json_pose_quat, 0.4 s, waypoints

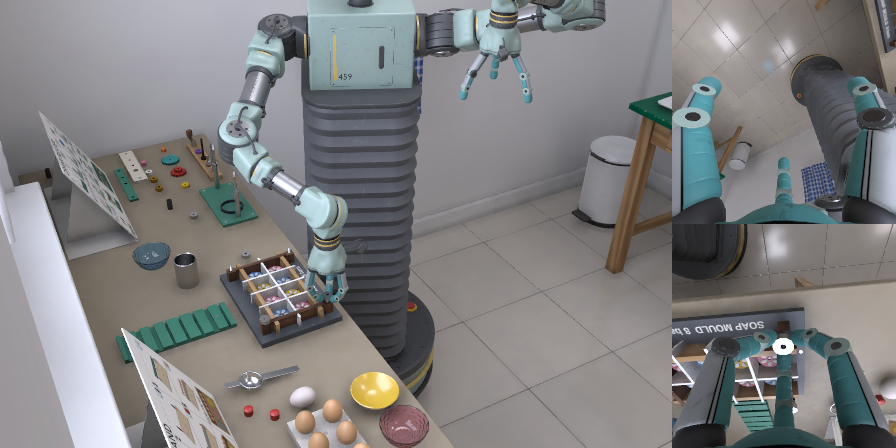R 550 -105 68, 0 0 -100, 98 -17 0, 19, tips 0 -18 147, 14 8 147, -16 9 146. L 358 290 506, 0 0 -100, 34 -94 0, 142, tips 0 82 147, 71 -41 147, -71 -41 147. Base. Camera 1908 -127 1200, -83 3 -56, 4 100 -1
{"right": {"position": [0.550, -0.105, 0.068], "rotation": [0.001, 0.766, 0.643, 0.001], "gripper": 0.019, "thumb": [0.000, -0.018, 0.147], "index": [0.014, 0.008, 0.147], "middle": [-0.016, 0.009, 0.146]}, "left": {"position": [0.358, 0.290, 0.506], "rotation": [0.000, -0.985, -0.173, 0.001], "gripper": 0.142, "thumb": [0.000, 0.082, 0.147], "index": [0.071, -0.041, 0.147], "middle": [-0.071, -0.041, 0.147]}, "base": [0.000, 0.000, 0.000]}

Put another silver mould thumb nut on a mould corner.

{"right": {"position": [0.550, -0.105, 0.066], "gripper": 0.005, "thumb": [0.000, -0.009, 0.143], "index": [0.004, 0.002, 0.141], "middle": [-0.006, 0.003, 0.141]}, "left": {"rotation": [0.001, -0.985, -0.173, 0.002]}}
